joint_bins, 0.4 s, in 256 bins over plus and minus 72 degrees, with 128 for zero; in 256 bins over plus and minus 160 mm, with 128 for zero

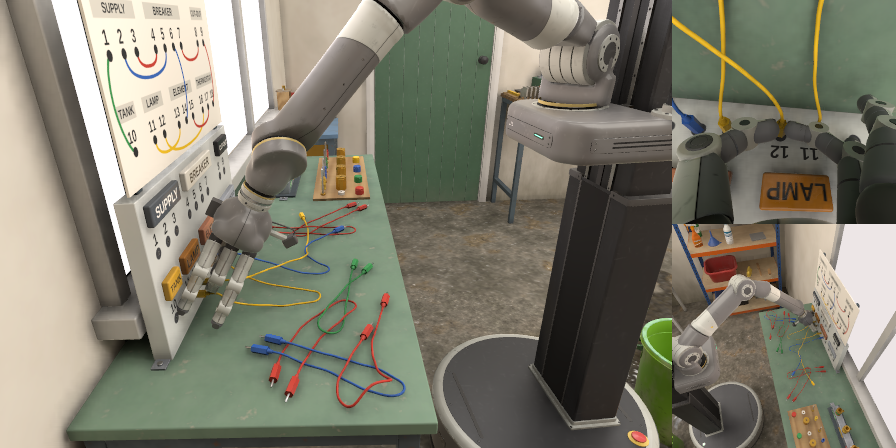R joints -28 62 -14 78 -7 15 -65, 812 206 53, 51 -2 -86, 2 100 -1, 5, tips 0 -18 159, 30 94 177, 0 11 161, -30 94 177. Torso joints 820. Camera 623 925 479, -5 -91 -41, -100 8 -4

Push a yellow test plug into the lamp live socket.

129 129 129 124 127 131 127 0 128 134 123 128 128 128 128 119 119 128 129 128 128
